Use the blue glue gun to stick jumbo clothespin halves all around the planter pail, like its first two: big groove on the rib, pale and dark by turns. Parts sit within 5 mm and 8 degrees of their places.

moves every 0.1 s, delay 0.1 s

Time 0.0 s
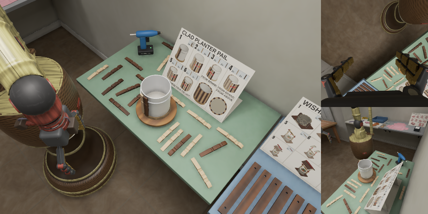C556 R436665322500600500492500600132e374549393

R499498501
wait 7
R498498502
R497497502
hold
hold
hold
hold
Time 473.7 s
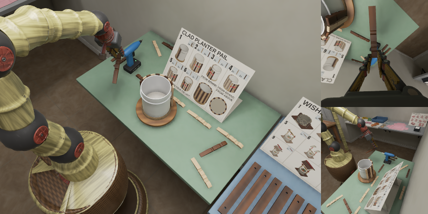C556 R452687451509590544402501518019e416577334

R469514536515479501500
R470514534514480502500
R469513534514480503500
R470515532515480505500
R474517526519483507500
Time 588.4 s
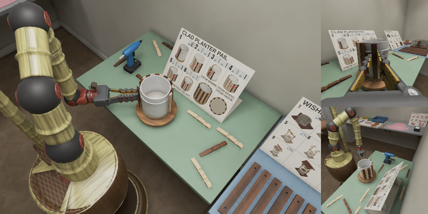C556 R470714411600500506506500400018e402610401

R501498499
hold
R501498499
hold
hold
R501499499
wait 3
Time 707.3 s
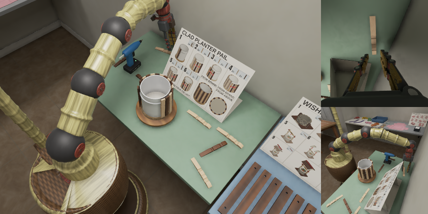C556 R518733516520598492548497588040e460642428

R506509495500500502500
R501505497
hold
hold
hold
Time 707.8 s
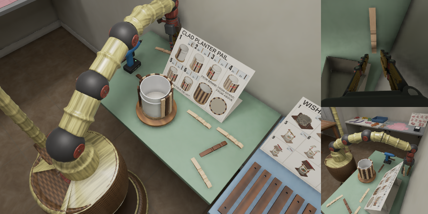C556 R522737515514599492548500588040e465646428

hold
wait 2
R499499497
hold
R499498498
hold
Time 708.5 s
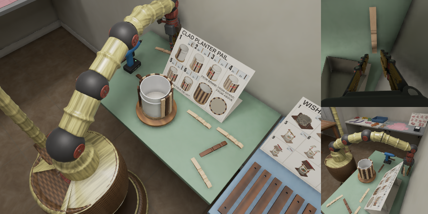C556 R522737514514599492548500588040e465646428

hold
R500503498500500500490
R500508498
R501514497
R501516497
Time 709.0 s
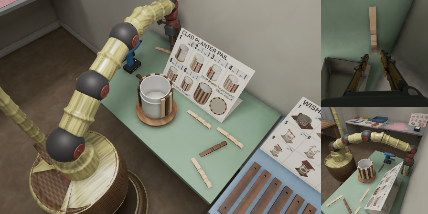C556 R522740515514599492548500588039e465647428

R501513497
R500507498501500500500
R500501498
hold
R500498498
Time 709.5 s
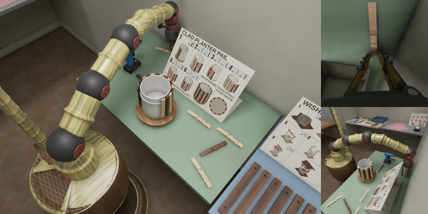C556 R523745514514599492548500588030e465649429

R500498499500500500487
hold
hold
hold
hold
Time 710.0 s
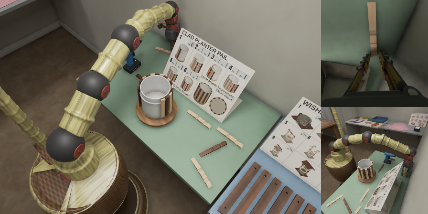C556 R523745514514599492548500588030e465649429

hold
hold
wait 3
R499492498
R497483499
R495466500500498499500
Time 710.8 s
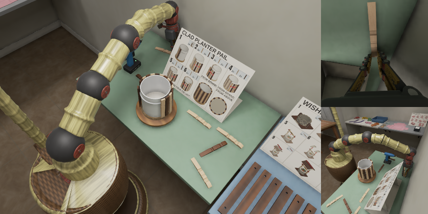C556 R523745514514599492548500588019e465649429

R493452501500495498500
R492439502500491496500
R491433502500487495500
R491431502499486494500
R490430502499486494500
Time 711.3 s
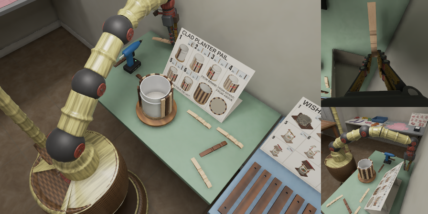C556 R520723516519598494540498592019e460635425

R491430502500486494500
R491430502501485494500
R491430502501485493500
R490430502501486494500
R490430502501486494500
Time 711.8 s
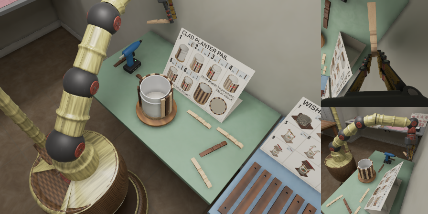C556 R515688518531595501513494599019e451620419

R488434501501485494500
R479444497502479492500
R470457492502473491500
R461473487502470491500
R458488485502469491500
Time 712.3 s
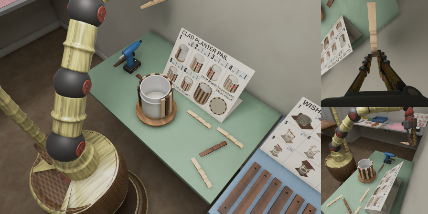C556 R505654518541589518475493597019e441604406

R456498485502467492500
R452499484504463492500
R447498482506460491500
R447499480507461492500
R451502482507465495500
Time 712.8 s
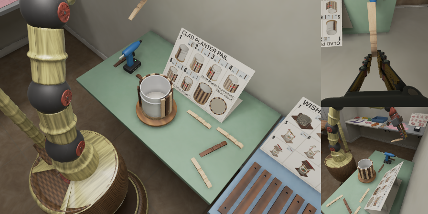C556 R480651511535580548422497562019e428584376

R456506485506469496500
R461514486506473498500
R464523484506477499500e497495482
R467529483506480500500
R468534482505482501500
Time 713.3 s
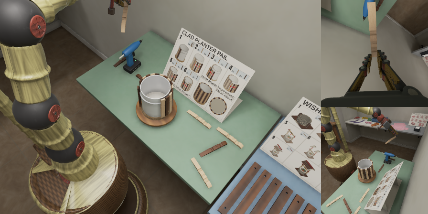C556 R458657503510570570401501513019e423579357

R469539481505484501500
R468542481505484501500
R466545480505483502500
R465547479505481503500
R463550478506481503500
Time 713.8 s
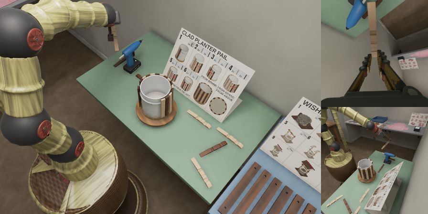C556 R441679493488564576401501484019e422584353

R465549479509482504500
R470547482516485507500
R479542486524489512500
R489535491532494517500
R499525495534498517500
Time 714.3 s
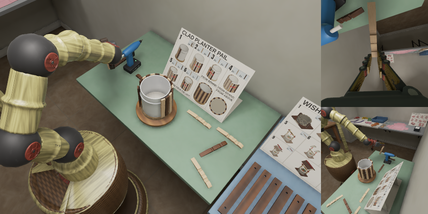C556 R424705484461543581410500456019e424604356

R504517497528500514500
R504508497518501509500
R502501497e510514518
Re505502511
R501497499
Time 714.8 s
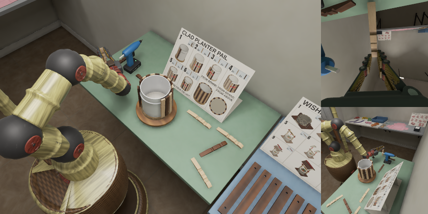C556 R424714483455501589411500455019e431625368

hold
R501500499501500500500
R502504498
R503507495499500500500
R505508490498500499500
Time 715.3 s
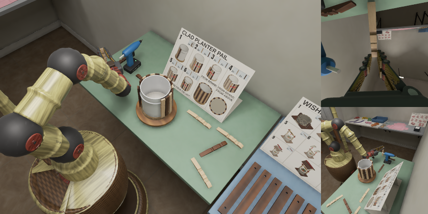C556 R424714482455500589411500455019e432626370

R508507484495500498500
R510505479492500496500
R512507475489500494500
R512509473486500493500
R512512474483500492500
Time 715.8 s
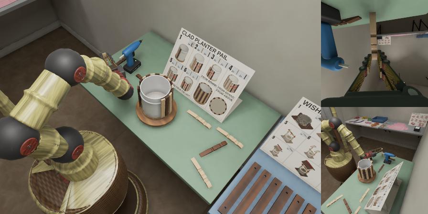C556 R428718476455510589411500455019e433621364

R511514476482500491500
R510516479482500491500
R509517482482500491500
R507518485482500492500
R505518488482500491500
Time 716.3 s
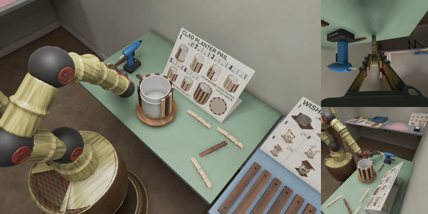C556 R434725463459540582411500455019e429611356

R504517489483500491500
R504515490483500491500
R503515492483500492500
R503512495483500491500
R502512496483500491500
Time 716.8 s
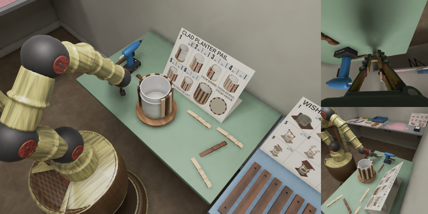C556 R437734458468569565411500455019e428603358

R501511498483500491500
R500510498483500492500
R500508499483500492500
R500507500483500492500
R499507501483500491500
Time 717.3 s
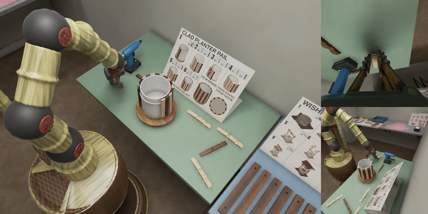C556 R438742457481591537411500455019e430594372

R499506501485500492500
R499505500487500493500
R500502499490500495513
hold
hold
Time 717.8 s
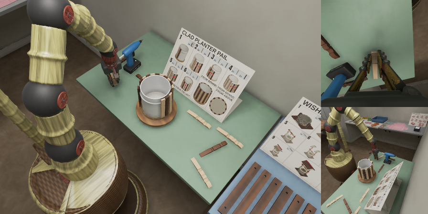C556 R437745458493599514411500455019e428592387

R500499498
hold
hold
hold
hold
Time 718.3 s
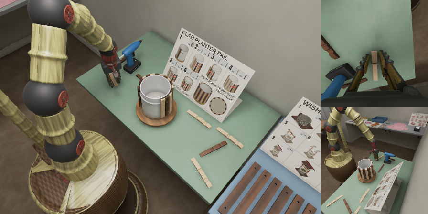C556 R437745458494599513411500455032e428593387

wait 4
R501498499
hold
hold
hold
R500491498
R499483497499499499540
R492474495494497496540
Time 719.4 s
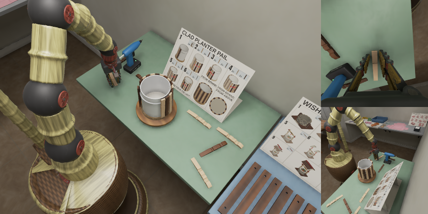C556 R437744458494599512411500455032e428592387

R484469496486494492540
R479469506475490485540
R480473519467487479540
R489479533467486476540
R500482540471487477534
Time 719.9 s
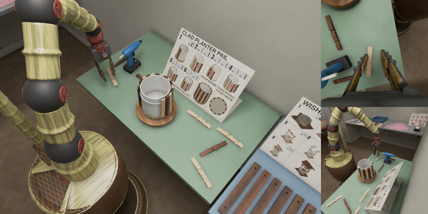C556 R430730460513597482418500443046e418594394

R508483542475488478500
R514484545479489479500
R519486548481490480500
R524488551484492482500
R527490549487493484500
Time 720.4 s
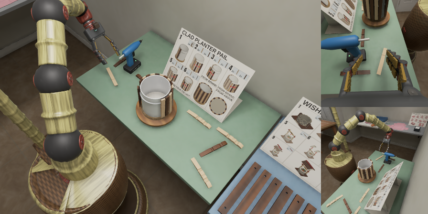C556 R434722484552569450432500427080e407622426

R523492537491494488500
R515494523494495491500
R507496510
hold
hold
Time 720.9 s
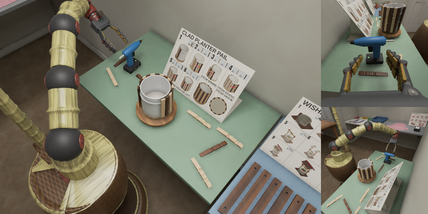C556 R443719501567550446437499422080e406646440

R501499498
hold
hold
R503501496
R508504492500499500500
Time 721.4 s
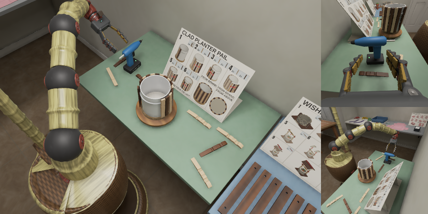C556 R444719501568550446438500421080e406646440

R515508486
R520512482500498500500
R523514481
R523515481
R521513483
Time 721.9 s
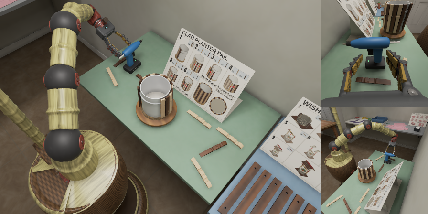C556 R452725495569550448440500420080e410641437

R517511485
R511506489
R507503493
R503500497
R501499498
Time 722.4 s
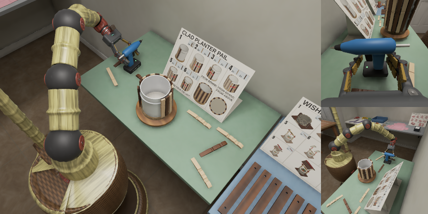C556 R460730489569550448440500420080e414638436

hold
R500498499501500500482
hold
R500498498500500500500
hold
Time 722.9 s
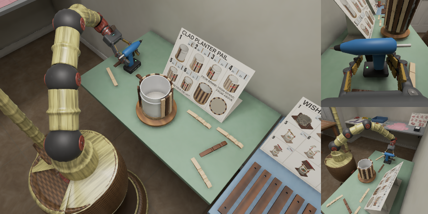C556 R460731489569550448440500420080e414638436

hold
hold
hold
hold
R500498499500500500491
hold
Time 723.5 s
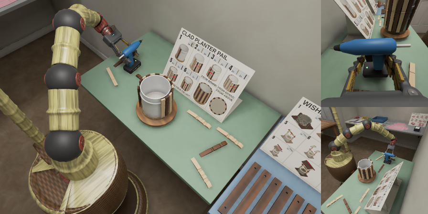C556 R460731489569550448440500420062e414638436

hold
hold
hold
hold
hold
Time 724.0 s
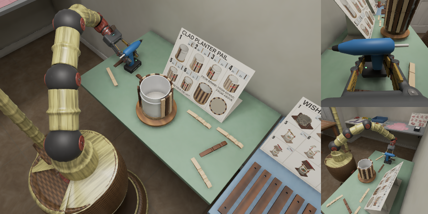C556 R460731489569550448440500420054e414638436

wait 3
R500494498
R500490497
R498483492500503500500
R495480483500507501500
R492481470499512501500
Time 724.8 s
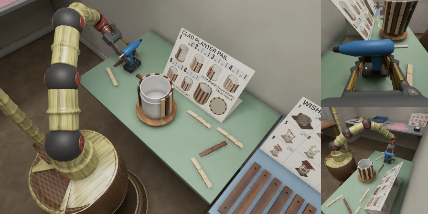C556 R459727487568550446438499422054e414636435

R489484459498517502500
R486487453497520503500
R485487451498522503500
R485488450498522503500
R485488449498522503500
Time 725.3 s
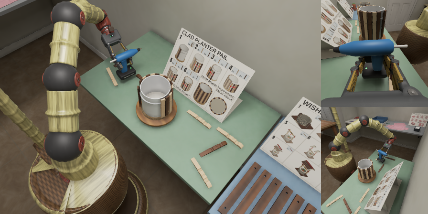C556 R453721465545550426416494445054e419627429

R485489450498522503500
R485489450498523504500
R485488450498523504500
R485488450499522504500
R485489453499521504500
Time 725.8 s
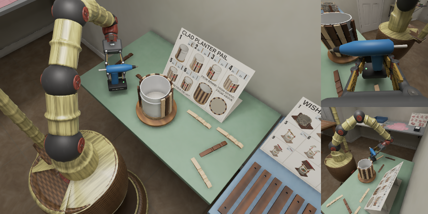C556 R446716442514550415403488477054e426615419

R487490456499520504500
R490492466499516503500
R494493478500511501500
R496496490
R499497496
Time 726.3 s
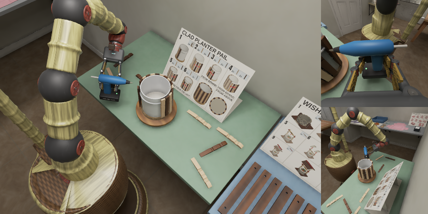C556 R440713423486550414402483507054e433606408

hold
hold
R500498498
hold
hold
R500498498
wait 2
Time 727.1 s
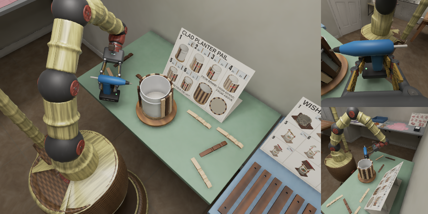C556 R439713422484549414402483508054e433605407

hold
R503498498
R508498497500500501500
R513499496
R515499495
R513499495
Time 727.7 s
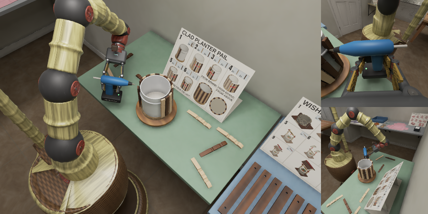C556 R443713421484549414402482508054e435605407

R509498496
R505498498
hold
hold
R500498498500500500494
hold
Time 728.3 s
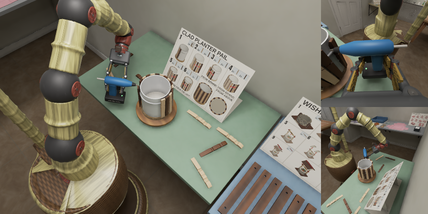C556 R447713420484549414402482508054e437606407

hold
hold
hold
hold
R500498499
R500501499
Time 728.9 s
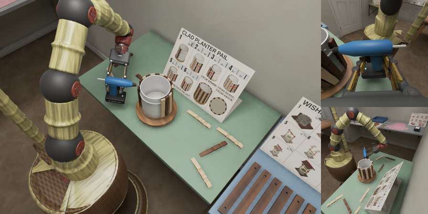C556 R447713420484549414402482508048e437606406

R500505499
R500508499
R500508499
R500509499
R500509498
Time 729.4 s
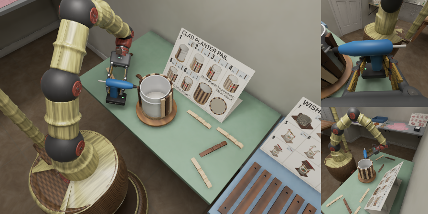C556 R447717420484549414402482508048e437607408

R500508498
R500506499501500500505
R500503499
hold
hold
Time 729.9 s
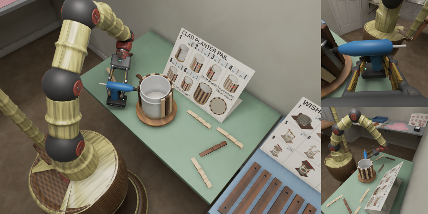C556 R447721420484549415402482508049e438610410

hold
hold
R496495499
R492492501
R489489507500497499500
R491489517500493498500
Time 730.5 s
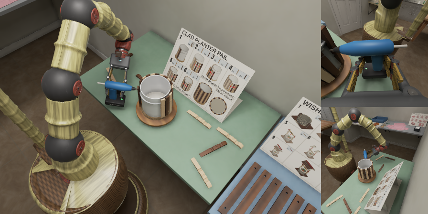C556 R445720420484550415402482508054e437609410

R498495534500486497500
R508501548500480497500
R514505557500475496500
R517506560501474496500
R518506561502473496500
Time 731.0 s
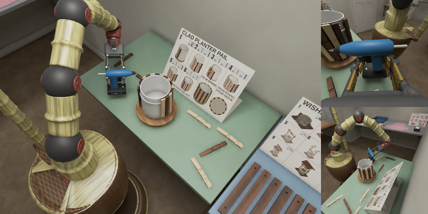C556 R446719440511550414403488481054e428617420

R519506561502472495500
R518506561503472495500
R517507561503473496500
R516508556503475497500
R515510548503478497500
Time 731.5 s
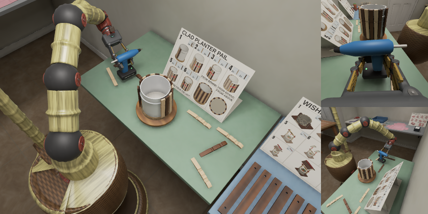C556 R455724473552550431422496438054e418631432

R510511531503485498500
R506512515502492499500
R502510504501496500500
R501507501501498500526
R501505499
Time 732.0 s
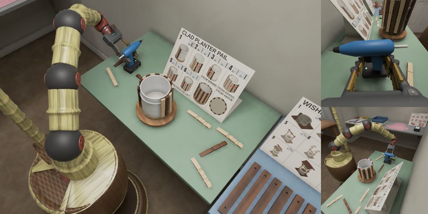C556 R459730488568549445437500422054e414639436

hold
hold
hold
hold
hold
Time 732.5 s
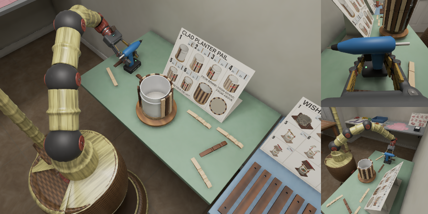C556 R460732488568550446438500422062e414640436

hold
hold
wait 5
R500497499
hold
hold
